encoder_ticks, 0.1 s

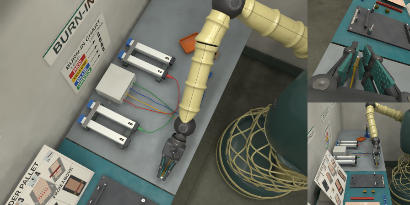R joints 117 -6 61 105 27 8 91, 529 456 59, 4 82 -57, 100 -5 0, 12. Torso joints 472. Camera 490 598 1307, 15 -31 -94, -92 -40 -2
3377,1980,2746,3246,2351,2142,3084,12,472

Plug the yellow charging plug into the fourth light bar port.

3381,1994,2752,3269,2359,2181,3094,0,472
